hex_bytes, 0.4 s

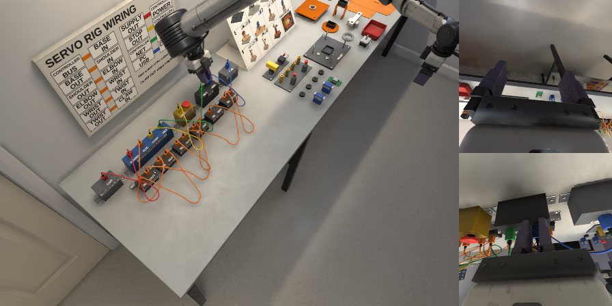R -99 896 893, 30 92 -23, 61 0 79, 15. L 734 816 840, 0 100 0, -61 0 -79, 94. Base. Camera 1760, 0 86 51, 100 0 0

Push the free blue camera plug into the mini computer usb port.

8067FB811800800800FFF800800800800800800000800800800
